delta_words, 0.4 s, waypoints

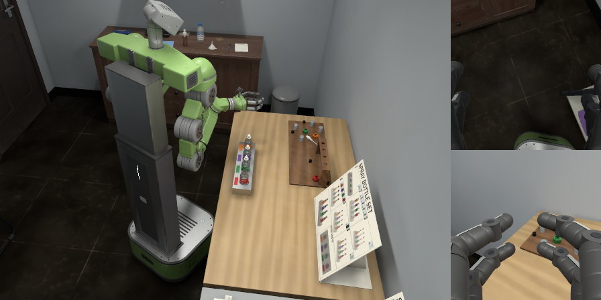R 195 1036 1628, 91 9 40, 40 1 -92, 25, tips 18 -20 147, 18 20 147, -18 20 147, -18 -21 147. L -172 1149 1975, 28 81 52, 88 0 -48, 126, tips 18 74 147, 18 -74 147, -18 -74 147, -18 74 147. Base. Camera 1254, 1 65 76, 100 -2 0

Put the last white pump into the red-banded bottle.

R right 12 down 2 away 2 tipnear 2 tipleft 2 close 10t500505498i500494498m500494498r500506498 L right 1 away 1 tipaway 0t500500500i500500500m500500500r500500500 B500500500
